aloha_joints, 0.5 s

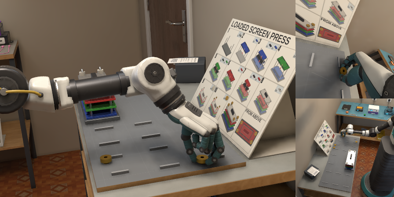R joints 34 11 56 -13 -61 39, 604 -401 888, 0 0 -100, 77 -64 0, 19, tips 15 29 124, 24 64 125, 6 63 125, -10 40 59, -21 40 53. Torso joints 442. Base. Camera 172 -1163 1327, 36 88 -32, 92 -39 -7
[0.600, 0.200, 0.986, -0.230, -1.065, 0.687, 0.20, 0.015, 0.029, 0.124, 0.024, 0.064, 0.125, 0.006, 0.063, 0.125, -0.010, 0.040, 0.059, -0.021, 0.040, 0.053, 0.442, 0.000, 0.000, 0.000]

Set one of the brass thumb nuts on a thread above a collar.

[0.626, 0.221, 1.193, -0.188, -1.288, 0.620, 0.05, 0.017, 0.046, 0.119, 0.023, 0.055, 0.123, 0.006, 0.055, 0.122, -0.011, 0.042, 0.056, -0.021, 0.041, 0.051, 0.442, 0.000, 0.000, 0.000]
